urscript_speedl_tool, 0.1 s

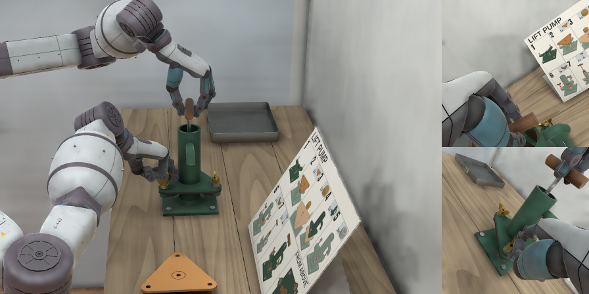R -159 855 1567, 7 100 5, 82 -9 57, 0, tips 44 96 117, 39 136 150, 7 50 81. L -66 680 1660, 0 100 1, -100 0 -8, 15, tips 21 -38 153, 31 -72 155, 6 -74 154. Base. Camera 944, 0 43 90, 100 -1 0

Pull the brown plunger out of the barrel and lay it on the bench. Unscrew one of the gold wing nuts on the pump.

speedl(in_tool([0.074, -0.077, -0.006, 0.00, 0.00, 0.00]), a=5) # right
rq_move(255) # right
set_thumb([0.000, 0.000, 0.000]) # right
set_index([0.011, -0.002, -0.006]) # right
set_middle([0.000, 0.000, 0.000]) # right
speedl(in_tool([-0.004, -0.004, -0.130, 0.00, 0.00, 0.00]), a=5) # left
rq_move(255) # left
set_thumb([0.000, 0.000, 0.000]) # left
set_index([0.000, 0.000, 0.000]) # left
set_middle([0.000, 0.000, 0.000]) # left
set_base([0.000, 0.000, 0.00])
